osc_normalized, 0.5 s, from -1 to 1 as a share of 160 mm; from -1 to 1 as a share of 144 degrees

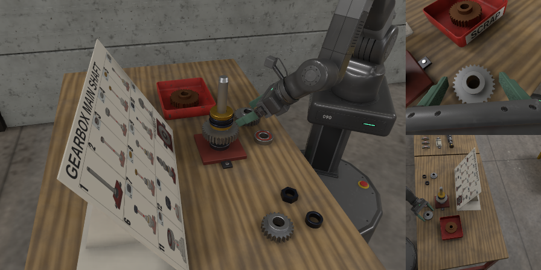R 364 -305 22, -12 -70 -71, -99 16 0, 93. Base. Camera 1137 -200 537, -75 -23 -61, -31 95 2

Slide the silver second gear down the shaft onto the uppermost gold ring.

[-0.004, -0.006, -0.013, -0.001, -0.003, 0.000, 0.03, 0.000, 0.000, 0.000]
